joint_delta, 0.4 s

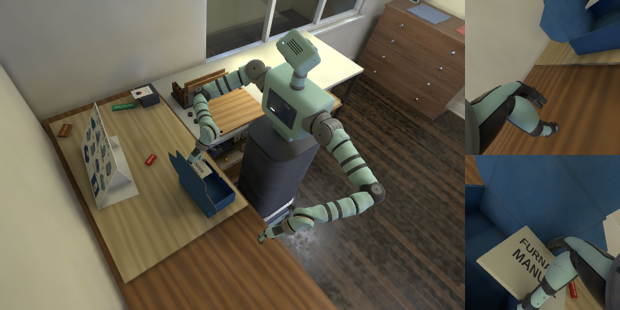R joints 59 37 -56 103 63 -100 98, 524 -79 923, -1 0 -100, 100 4 -1, 81, tips 12 -18 99, 18 95 101, 3 96 102. L joints 14 83 -22 107 87 -44 17, 469 400 930, 9 -3 -100, -93 35 -9, 40, tips 13 -13 105, 18 -66 105, 4 -65 105. Torso joints 279. Base. Camera 920 601 2050, -42 -45 -79, -80 59 9

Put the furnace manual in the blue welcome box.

R547367452411471474558500t500514504i499487504m501496501 L500502501502500500502501t500500500i500501500m500500500 T499 B500500500
